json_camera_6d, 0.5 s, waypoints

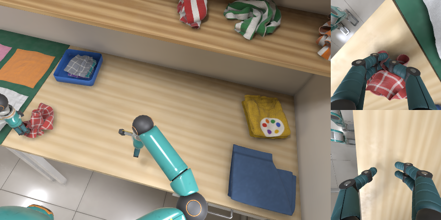R -117 152 989, -18 42 89, 14 -88 45, 40, tips 0 -29 146, 12 28 147, -12 28 147. L -677 93 1109, -6 53 85, -55 -73 41, 0, tips 0 2 141, 12 -4 144, -12 -7 145. Base. Camera 1842, 6 -53 -84
{"right": {"position": [-0.117, 0.152, 0.989], "rotation": [-0.973, -0.208, -0.097, 0.144, -0.883, 0.447], "gripper": 0.040, "thumb": [0.000, -0.029, 0.146], "index": [0.012, 0.028, 0.147], "middle": [-0.012, 0.028, 0.147]}, "left": {"position": [-0.677, 0.093, 1.109], "rotation": [-0.834, 0.440, -0.333, -0.549, -0.727, 0.412], "gripper": 0.000, "thumb": [0.000, 0.002, 0.141], "index": [0.012, -0.004, 0.144], "middle": [-0.012, -0.007, 0.145]}, "base": [0.000, 0.000, 0.000]}

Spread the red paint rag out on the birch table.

{"right": {"position": [-0.121, 0.142, 0.986], "rotation": [-0.983, -0.090, -0.159, 0.035, -0.946, 0.322], "gripper": 0.040, "thumb": [0.000, -0.029, 0.146], "index": [0.012, 0.028, 0.147], "middle": [-0.012, 0.028, 0.147]}, "left": {"position": [-0.671, 0.073, 1.084], "rotation": [-0.847, 0.422, -0.325, -0.526, -0.757, 0.389], "gripper": 0.000, "thumb": [0.000, -0.016, 0.129], "index": [0.012, 0.012, 0.135], "middle": [-0.012, 0.012, 0.135]}, "base": [0.000, 0.000, 0.000]}
